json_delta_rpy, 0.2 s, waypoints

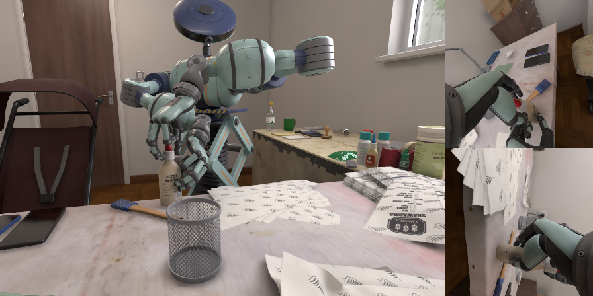R 552 255 53, 79 -26 -56, 34 94 5, 22, tips 16 28 124, 24 64 125, 6 65 124, -10 43 56. L 563 242 131, 0 3 -100, -99 11 1, 37, tips 15 -21 124, 23 -73 125, 6 -73 125, -10 -40 66. Camera 1001 667 260, -83 -51 -20, -52 85 -1

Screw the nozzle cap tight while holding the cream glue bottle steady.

{"right": {"position": {"x": 0.1, "y": -0.2, "z": -0.6}, "grip": 0.07, "thumb": {"thumb_x": 3.1, "thumb_y": 28.0, "thumb_z": -10.0}, "index": {"index_x": -2.5, "index_y": -14.5, "index_z": -5.1}, "middle": {"middle_x": -1.0, "middle_y": -11.0, "middle_z": -4.0}, "ring": {"ring_x": 0.0, "ring_y": 0.0, "ring_z": -0.1}}, "left": {"position": {"x": 1.0, "y": -1.8, "z": -1.0}, "rotation": {"roll": 0.0, "pitch": 0.1, "yaw": 24.3}, "thumb": {"thumb_x": -0.2, "thumb_y": -0.4, "thumb_z": 0.0}, "index": {"index_x": 0.0, "index_y": 0.6, "index_z": 0.0}, "middle": {"middle_x": 0.3, "middle_y": 0.1, "middle_z": 0.0}, "ring": {"ring_x": 0.0, "ring_y": 0.0, "ring_z": -0.7}}}
